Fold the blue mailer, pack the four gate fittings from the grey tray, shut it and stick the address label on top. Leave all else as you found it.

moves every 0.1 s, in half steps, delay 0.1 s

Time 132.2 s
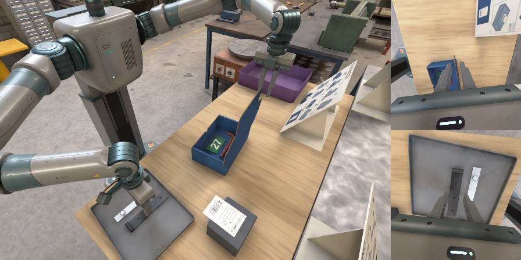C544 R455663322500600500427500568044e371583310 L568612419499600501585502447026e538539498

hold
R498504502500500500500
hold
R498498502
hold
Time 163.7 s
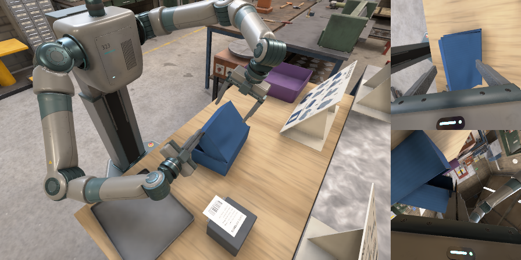C544 R504631384552499585434436540002e386647339 L533619399472595517581533451115e531546470

L497506505
L487536510
L478570517500500498495
L473586520e516536514
L477578520e514534514
L484550515498500500500e509522507
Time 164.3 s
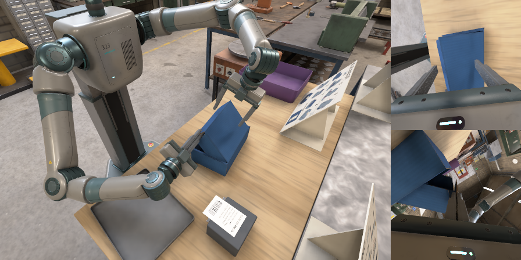C544 R504631384552499585434436540002e386647339 L530628401473595517581532451110e533550472

L491526509
hold
hold
hold
L498498502500500500490
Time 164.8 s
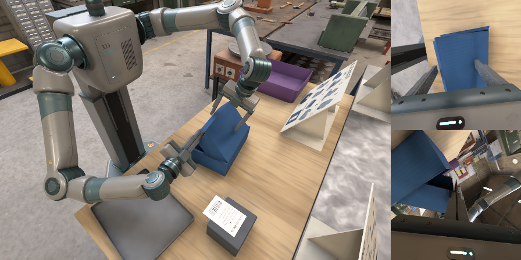C544 R504631384552499585434436540002e386647339 L528635403473595517581532451110e534552474

hold
hold
hold
R500498502500502500510
hold
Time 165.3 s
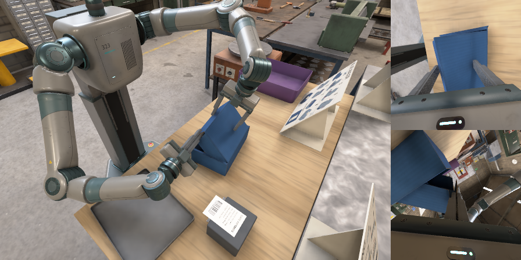C544 R504631384552499586434436539002e386647339 L528635403473595516581532451100e534552474

R500500502
hold
R498500498 L500502502500500500500
R485498482 L500506502497500494500
R470496460e475484482 L500512502492500489493
R453496432 L502514502492500485500
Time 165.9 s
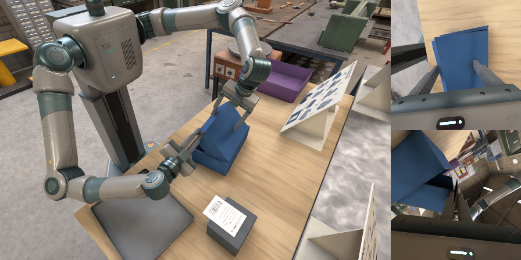C544 R503631384552499585434436540011e385647339 L528635403474595516581531451101e534552474

R445494419 L503516504491502483490
R455494432 L507520505492502485500
R474498461 L505520505492502487493
L503518506492500489500
L499514506492500489500
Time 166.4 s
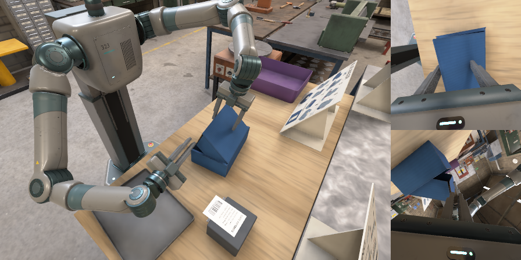C544 R495631371553499585434436540012e378643335 L528637402484598510584519449083e535549478

L501512506
hold
hold
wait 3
R501498504
R503498506
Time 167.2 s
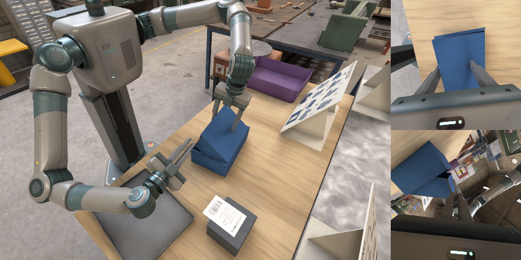C544 R495631370552499585434436540012e378643335 L528638402488599506585514449083e535548480

hold
hold
hold
hold
R495494468472506502500 L498512502497500490500
R488490435446510504500 L494520501491498483500e496484503
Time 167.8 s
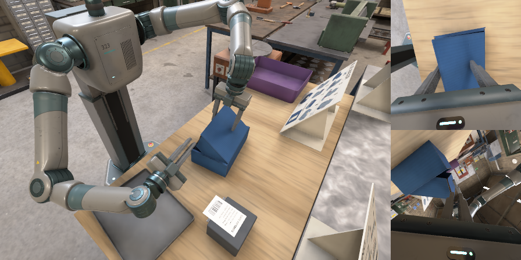C544 R495631371552499585434436540012e378643335 L528638402488599506585514449083e535548480

R483482403426514503500 L490526503486498476500
R480484396420516504530 L490526503484498474500
R480482392418516504500 L491526505486500476500
R482484392416516505500 L491524505487500478500
R482482392416516505500 L493524505487500480500
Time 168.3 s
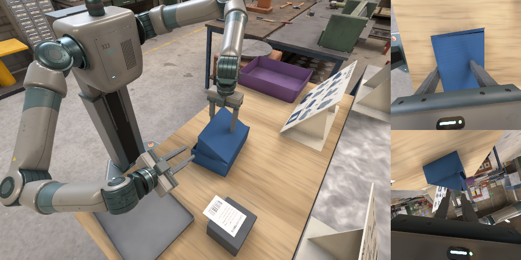C544 R493629354559537572440460569041e372625323 L527643402504600498586496449083e535543482

R482484392416516505500 L491522505487500482503
R482484397416516505500 L493518505492502487500
R486490405416516505500 L491512505495502493503
R493502426417516500500 L489508508500502502500e499502496
R502512447417512496500 L484506513503500510512
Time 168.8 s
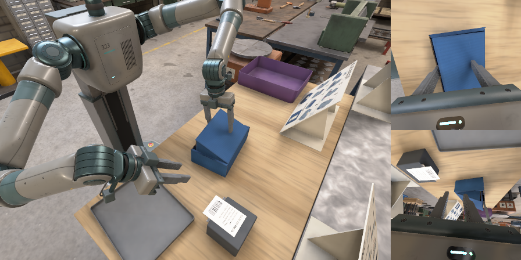C544 R489626332563570532449506586042e367608315 L526646403516598491585481450088e534541482

R510524472418508490500 L476510516
R517530491417502484500 L476516518505500507511
R522540511416500480500 L478522515
R526546524416498478500 L486526512
R531550532418498478500 L491526507
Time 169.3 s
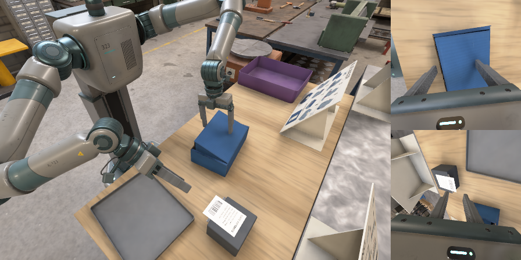C544 R491632325569571486456556570042e366609316 L522648405513599492585485450113e534541482

R535550529420498480500 L495526505
R550560511435498484500 L495522505
R559566489454498487500 L497516505
R550554482 L497510505500500502500
R528530488487500496500
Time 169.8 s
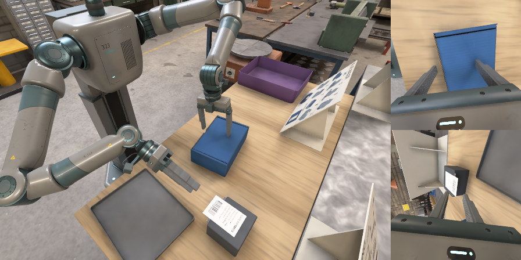C544 R500644329577547458465588533042e371626323 L522652405513599493585485450113e534544481

hold
hold
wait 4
R500498500
hold
hold
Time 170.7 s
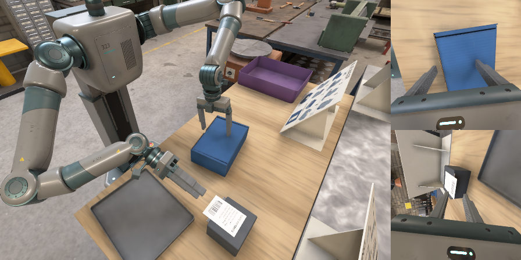C544 R503648327578543455466590528042e373630325 L522653405513599492585484450113e535544481

hold
R519500481
R541504461500498500500
R552506454
R549504460
R531500475
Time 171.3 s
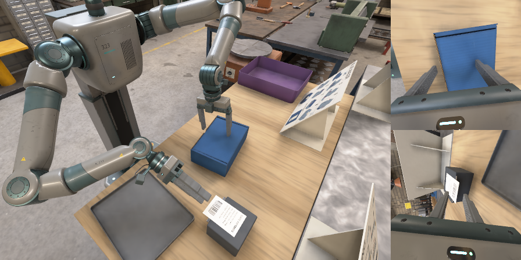C544 R508649322578543456466590528042e376629325 L522653405513599492585484450113e535544481

hold
R506496497
hold
hold
hold
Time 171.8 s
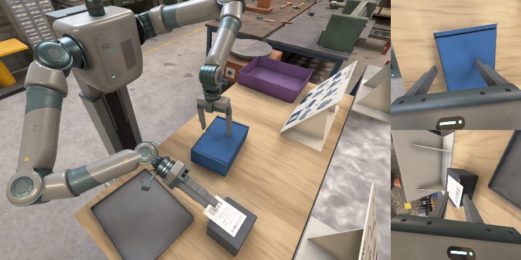C544 R512649318579543456466590527042e378629325 L522653405513599492585484450113e535544481

R498498502498500500460
R498498502498500500460
R499498504500500500463
hold
R497490505 L499494504501488504500
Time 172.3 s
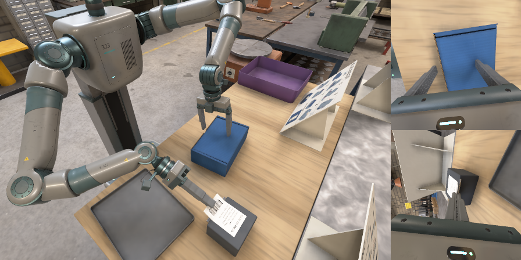C544 R512649318579543456466590527000e378629325 L522653405513599492585484450113e535544481

R495472507e506480489 L499472504499468506500e496486501
R484438517 L501452506499448508500e493472505
R470402527 L505438505497436507500
R461388552500498502500 L515444508495432507500
R460396585503492506500 L530456512495432507500
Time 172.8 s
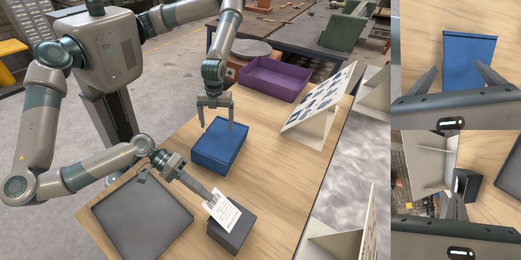C544 R510639321579543456466590527000e378624322 L522646406512599494596487475112e533540482

R471418618506486511500 L545470517495432507460e504488524
R483442640508480515500 L558478522495430505460
R497466656508480515500 L562484523495430505460
R512480660508482513500 L564486523495430505460
R532492661505488509500 L564488523495432505466
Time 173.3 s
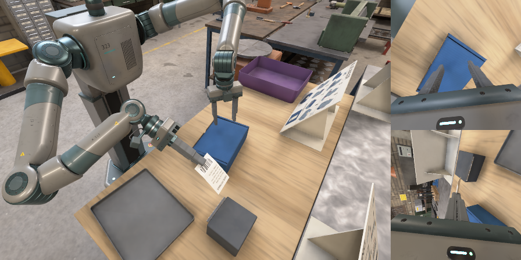C544 R505625345579551466457586527000e385618320 L532640409510599496597492524056e534536487

R550498656 L566488522495432505500e507504521
R564504652 L564488523495432507500e507504519
R569508649 L566486522495432505500e514518524
R571508647 L564486523495432505500e518530528
R573508649 L564488523495432505500e516528524
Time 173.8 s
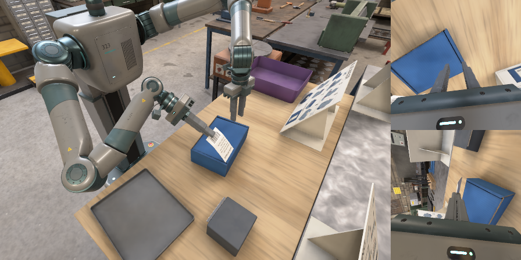C544 R516626376579554470453584527000e415624332 L545638413507600497574497567036e536537493

R559506623 L554490520497442505500
R536504579
L513494506
R501498510 L500496500500494500500
R498498500502498500500 L498496498
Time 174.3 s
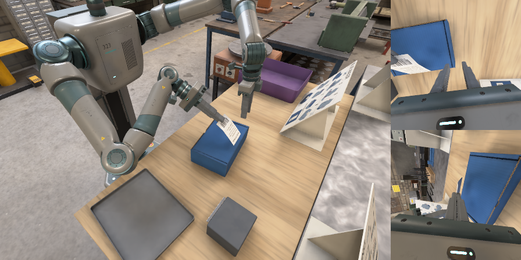C544 R526627395579554470453584527000e435627348 L554637416505600497551500586036e538540497

R498498500
hold
hold
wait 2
R496498501 L496498499
R494498499 L495498497
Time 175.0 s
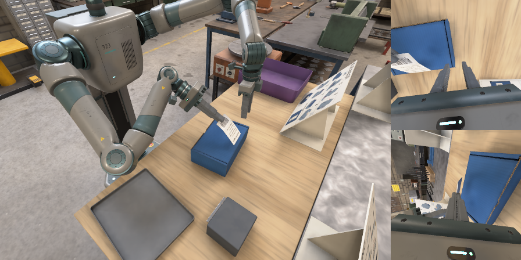C544 R526627395579554471453584527000e435627348 L554637416505600497550500586036e538540497

hold
L496498499
hold
hold
hold
R498514500500502500500
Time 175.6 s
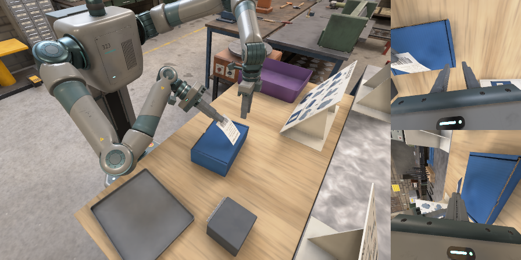C544 R525627394579554471453584527000e435627348 L553637415505600497550500586036e538540497

R496530501
R488540504
R481538509 L493498497
R474536514 L477504469
R472540516 L456512438
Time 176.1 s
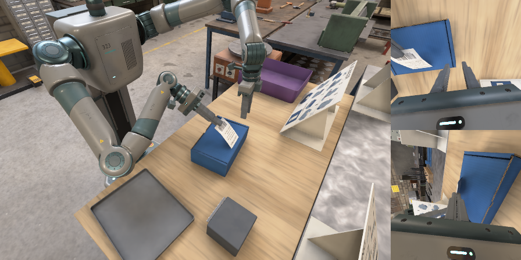C544 R524633395579554470453584528000e432631348 L553637415505600497550500586036e538540497

R474542514 L440518412500502498500e480516408
R477542510 L432520401e472514397
R479538509 L430520399e468518396
R483534509e482516501 L431522403e467524400
R487528508e486512500 L442530422e473532417
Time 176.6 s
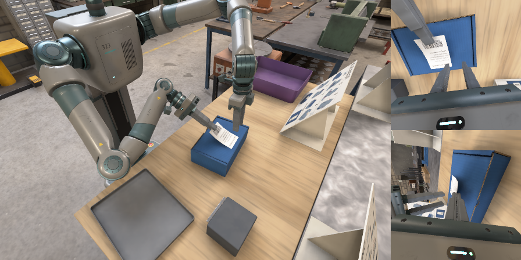C544 R519642397579554470453584528000e428636350 L542641397506600497551499586036e534542481

R491524507e488508500 L457542444e480536436
L475550469e491540457
L486550488e498536476
L494536499e502528488
Le501516494
